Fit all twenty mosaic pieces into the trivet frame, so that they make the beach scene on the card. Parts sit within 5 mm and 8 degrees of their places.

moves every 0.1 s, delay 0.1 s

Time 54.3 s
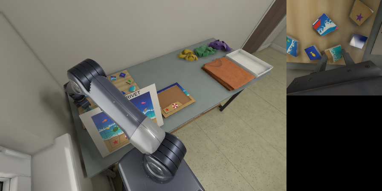C553 R409689363500600500576500435050e460574324 E471553

R529445510500479499500
R537442517500471500500
R543442522500465499500
R544444526500463499500
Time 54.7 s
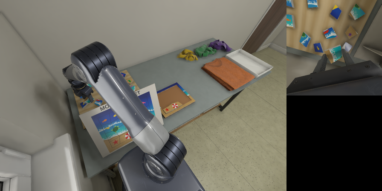C553 R419664367499600500592501461050e472558321 E471553

R544446529500462499500
R543448531500461499500
R541453531500462499500
R541456532500462499500
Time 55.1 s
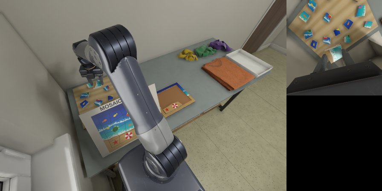C553 R438641379499600500598501518050e487547320 E471553

R542460533500462500500
R541467532500462500500
R541472530501462499500
R543478529501462499500
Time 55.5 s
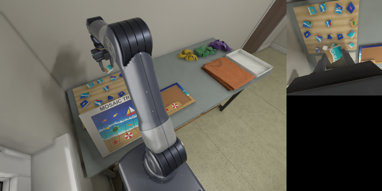C553 R455623393499600499573501569050e496545323 E471553

R543485527500462499500
R545492525500462499500
R547498522500461500500
R548505516500462500500
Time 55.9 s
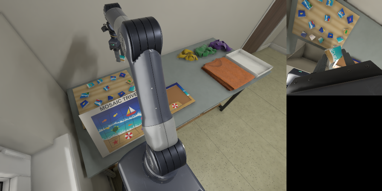C553 R475616406500600499523501597050e504546328 E471553

R550510511501463500500
R551517503501467500500
R550522494501474499500
R548528486500485499500
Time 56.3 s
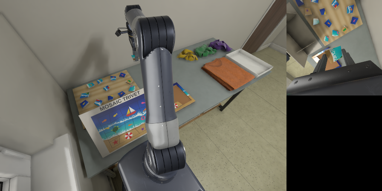C553 R496621411500600499469500595050e512546330 E471553

R547533479
R545540473500499500500
R540543469
R537547465
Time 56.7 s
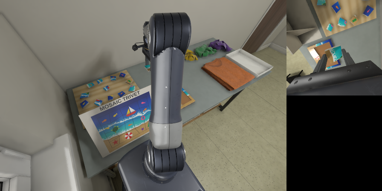C553 R516636402500600500456500590050e520543326 E471553

R535550462
R533553459
R530554460
R525554465
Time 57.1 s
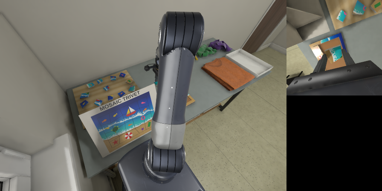C553 R532659386500600500456500590050e527542325 E471553

R519555470
R511551481
R505545490
R502527496
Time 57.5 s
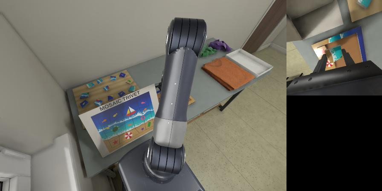C553 R540683374500600500457500590050e533550335 E471553

hold
hold
hold
hold
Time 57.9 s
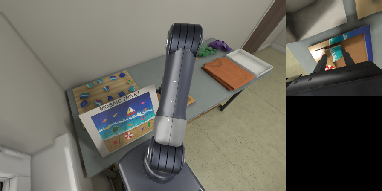C553 R541690373500600500456500590050e534554339 E471553

R500500500
R500502500
R500504499
R500507499
R500509499
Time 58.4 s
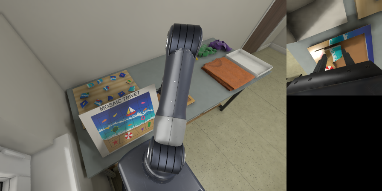C553 R540691373500600500456500590050e534555340 E471553

R500507498
R499504497
R499501497
R500500498
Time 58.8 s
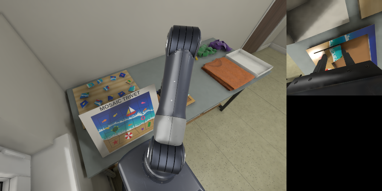C553 R540694372500600500456500590050e535557342 E471553

hold
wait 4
R499500499
hold
hold
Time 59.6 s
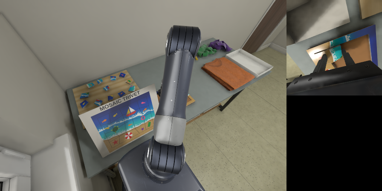C553 R540694372500600500456500590050e535557342 E471553

hold
R500499499500500500515
R500499499500500500504
hold
R500500500
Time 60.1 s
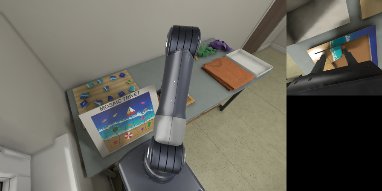C553 R540694372500600500456500590063e534557342 E471553

hold
hold
R500495499
R500488499
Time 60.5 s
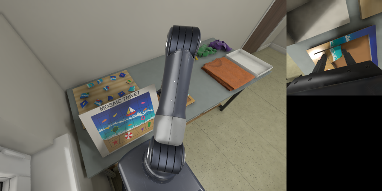C553 R540694372500600500456501590054e535557342 E471553

R500483501500501500504
R499481505500502500500
R498481515500506500500
R495482529500513500500
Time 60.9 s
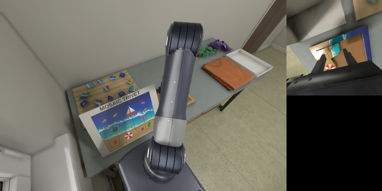C553 R540687374500600500459500591058e534553338 E471553

R491484542500519500500
R486485553500523500500
R478486556500525500500
R468487552500526500500
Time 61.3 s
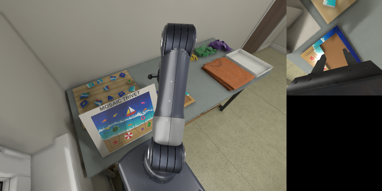C553 R535680393500600499488501599058e530555340 E471553

R455488541501528500500
R445490521501527500500
R439492502501527501500
R439496486501527501500
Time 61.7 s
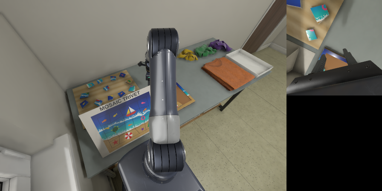C553 R514675408501600499529500596058e520560346 E471553

R442499476500527501500
R442502470500527501500
R448505470500525500500
R457507473500521500500
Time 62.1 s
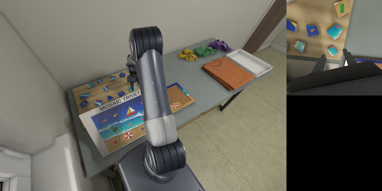C553 R489675398500600500564500577058e506557341 E471553

R470510480500515501500
R484514489500509501500
R494513495
R499506498500501501500
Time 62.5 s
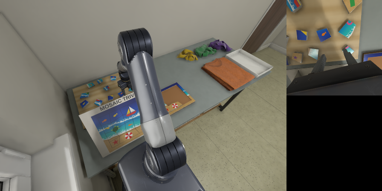C553 R477681391501600500578500563058e498558339 E471553

hold
hold
hold
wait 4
R497493497499503500497
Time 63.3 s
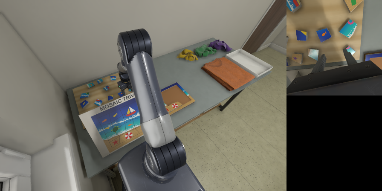C553 R477681391500600500578500562058e498559340 E471553

R492490492499507499500
R481497483498514498500
R470507474496522498500
R464514470495526498500
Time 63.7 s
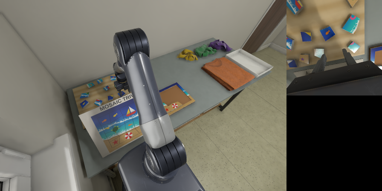C553 R473679387501600498585500553055e495558338 E471553

R466518471494525498500
R477519480496518499500
R488519488498510500500
R496511496
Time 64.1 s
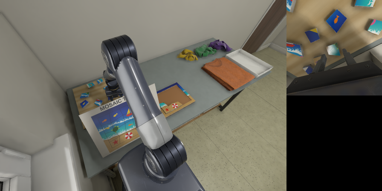C553 R459688376502599490598500519055e485563337 E471553

hold
R501499499
hold
R501500499500501500500
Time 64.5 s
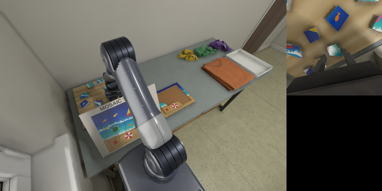C553 R458690375502599489598500518055e484565338 E471553

R501506500
R501511500
R502512500
R501510500
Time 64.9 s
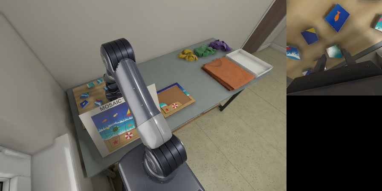C553 R458693375502599489598500517055e483566339 E471553

R501506499
hold
hold
R501499500500500500484
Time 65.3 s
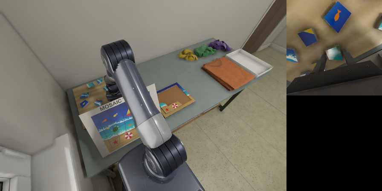C553 R458696375502599489598500517055e483568340 E471553

hold
R500499499
hold
R501498499
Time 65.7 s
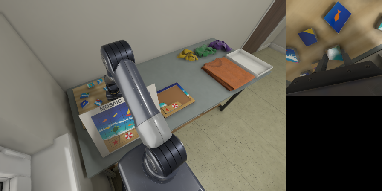C553 R458696375502599489598500517045e483568340 E471553

R501491500500500501494
R501485500
R501489499500500500500
R501496499
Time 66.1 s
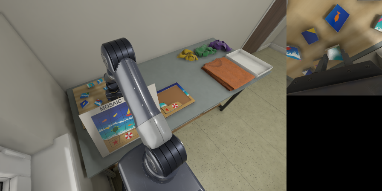C553 R458692375501599489598501517045e484566339 E471553

hold
hold
R504495501500498500500
R508491504500495500500
R519491512500489500500
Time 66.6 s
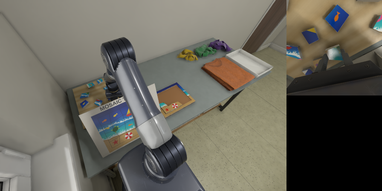C553 R459691376502599489598500519045e484565339 E471553

R531494521500482500500
R541495530500476500500
R547495537500471500500
R550496540501468499500
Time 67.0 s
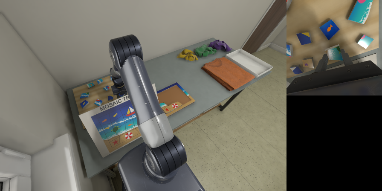C553 R470688384504599490590501543045e491565342 E471553

R551496542501467499500
R551496540500468499500
R553497537500468499500
R556498531501467500500
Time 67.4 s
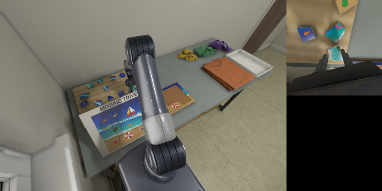C553 R492686402508599492560501580045e503568349 E471553

R558498522501468500500
R562498507501468500500
R561499491500468499500
R557499474500467499500
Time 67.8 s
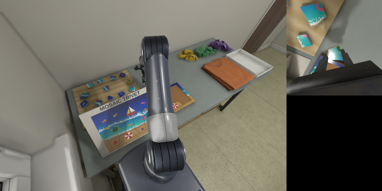C553 R517686411510599498516501599045e517569352 E471553

R550500462500467499500
R543501454500468500500
R538501450500469500500
R530502454500473499500
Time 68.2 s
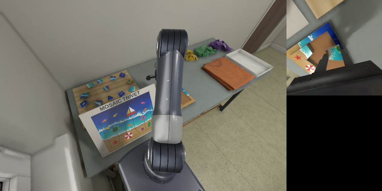C553 R538686400510599502473501596045e529560345 E471553

R522503462500478499500
R513506475500486500500
R507507487500493500500
R502505495
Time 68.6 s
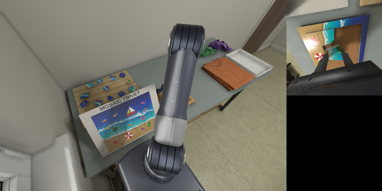C553 R550688381509599507438500579045e536555340 E471553

hold
R500500500500500500500
hold
hold
R500502499
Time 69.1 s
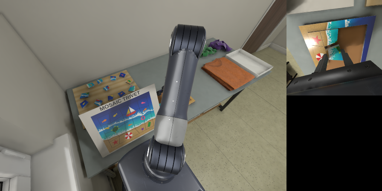C553 R550690380509599507437500577045e537556340 E471553

R500506498
R500508499
R500508499
R500505498
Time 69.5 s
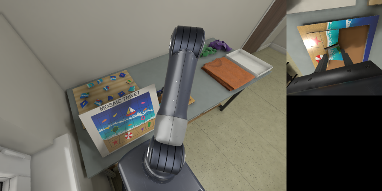C553 R550692379509599507437500577045e538557341 E471553

R499503496
hold
hold
hold
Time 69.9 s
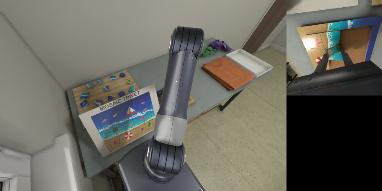C553 R550694379509599507437500577045e538558342 E471553

R500500499500500500515
R500500499500500500504
hold
hold
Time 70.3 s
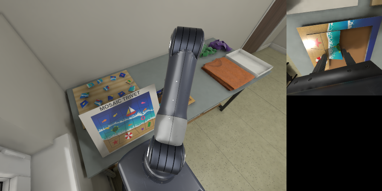C553 R550694378509599507437500577049e538558342 E471553

R500495500
R500488500
R499482501500500500506
R497480503500499500500
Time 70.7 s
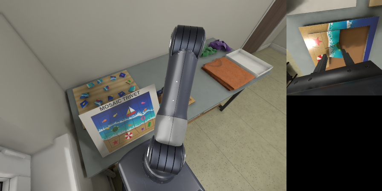C553 R550691379509599507437500577049e537556341 E471553

R490480510500497500500
R479481520499495501500
R467482529499492501500
R458483535499490501500
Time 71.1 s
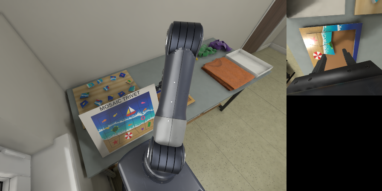C553 R543682385508600506432501573055e533552338 E471553

R451484535499488501500
R446486532499488501500
R442488527499488501500
R441491520499488501500
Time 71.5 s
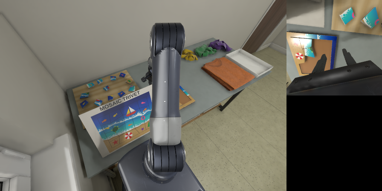C553 R521675400506600506420501560055e522554340 E471553

R439493512499488502500
R437495503499488502500
R439498492499488501500
R440500482499488501500
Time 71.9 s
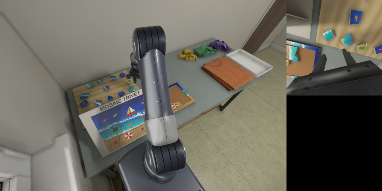C553 R494673404503600505410501545055e509557342 E471553

R441503474499488501500
R445505468499488501500
R449508462499488501500
R452510457499488501500
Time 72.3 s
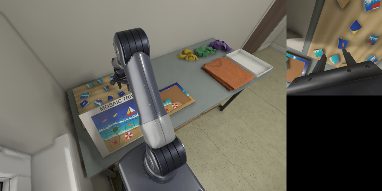C553 R469675393502600503404501527055e495557337 E471553

R456512455498488501500
R457514453498488501500
R463516455498489501500
R471516462499491501500
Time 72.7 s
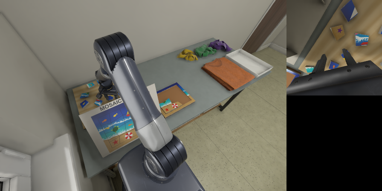C553 R451680376501600502401501511055e483557330 E471553

R479518472499494501500
R489519484499497500500
R496515493500498500500
R500506498500499501500
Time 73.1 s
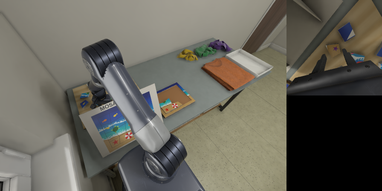C553 R442688363501600500400501501055e475561327 E471553

hold
hold
hold
R502506500
R502512500
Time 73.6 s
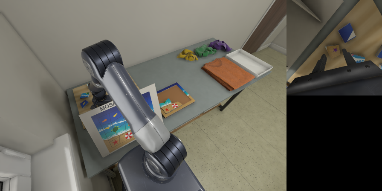C553 R441690363500600500400500501055e474562328 E471553

R502514499
R501511499
R501507499
hold
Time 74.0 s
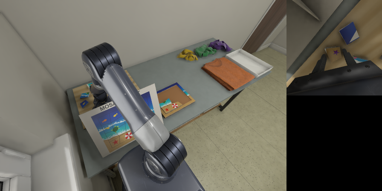C553 R442696363500600500400500501055e472566330 E471553

R501499500
R501499500500500500484
hold
hold
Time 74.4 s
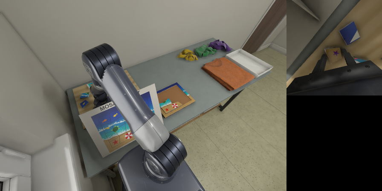C553 R442696363500600500400500501050e472566330 E471553

hold
R501497499
R501491499
R501486500
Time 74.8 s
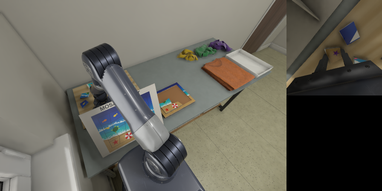C553 R442696363501600500400501501044e472566330 E471553

R501489500
hold
hold
hold
R503495502500502500500
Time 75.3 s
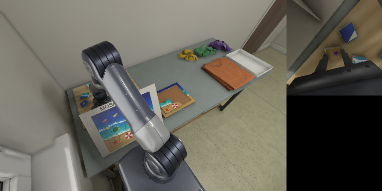C553 R442692363501600500400501501044e473563329 E471553

R506492507500507500500
R514492518500516500500
R522495530500526500500
R531495541500537500500
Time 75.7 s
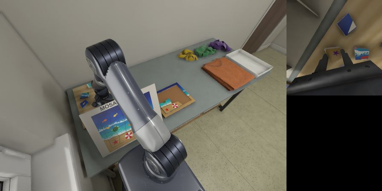C553 R446690369501600500402501518044e476562330 E471553

R538495547500544500500
R542496547501545500500
R546497546501546500500
R549497542500547500500
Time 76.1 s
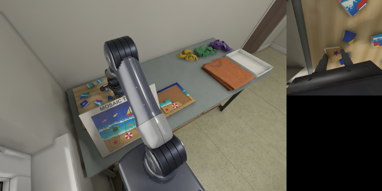C553 R462688389500600500433500574044e486565339 E471553

R551497539500546500500
R555497535500547500500
R558497530500547500500
R560497524501547499500
